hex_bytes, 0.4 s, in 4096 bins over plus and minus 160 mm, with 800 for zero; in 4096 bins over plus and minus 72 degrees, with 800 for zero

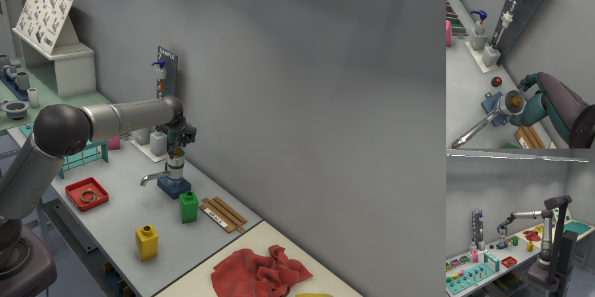R -67 679 987, 0 100 0, 31 0 95, 66, tips 15 6 125, 24 87 126, 6 87 125, -10 41 65, -21 39 58. Base. Camera 857, 7 55 83, 99 -13 0

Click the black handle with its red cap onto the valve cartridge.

8CA95E6BA7FA8098D67168028538007F37DC8007FF7E08008018017F27FE7FE7F2800800800
